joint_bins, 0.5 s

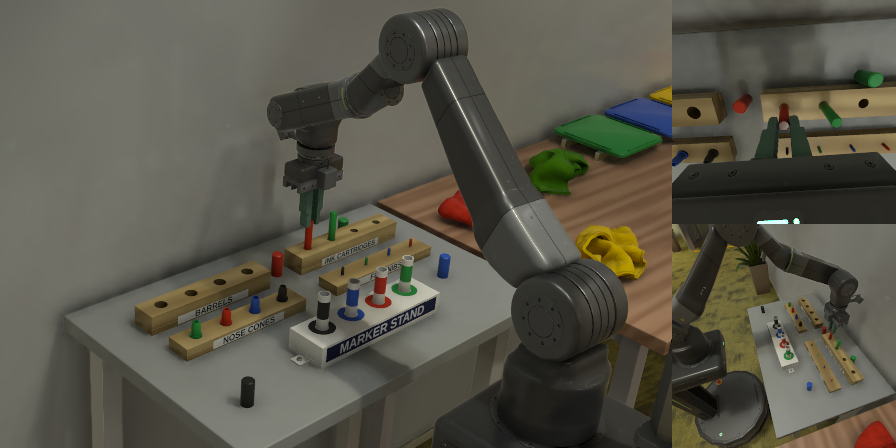R joints 6 57 59 0 64 -7, 686 -133 100, 0 1 -100, 1 -100 -1, 13. Torso joints 492. Base. Camera -517 1135 960, 60 -67 -44, -72 -69 8

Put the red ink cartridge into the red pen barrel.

128 120 127 128 137 128 26 128 128 128 128
